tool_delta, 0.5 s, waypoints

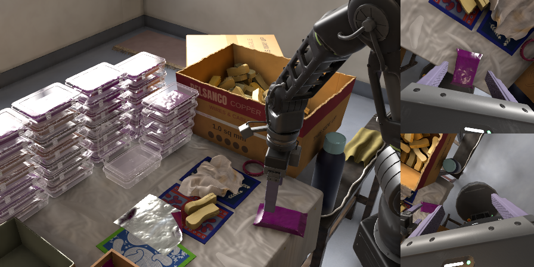R 465 482 929, 0 100 0, 99 0 14, 110. L 184 728 800, 0 100 0, 31 0 95, 88. Camera 816, 1 57 82, 100 -1 0

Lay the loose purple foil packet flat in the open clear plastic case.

R500500500500500500500 L510499551
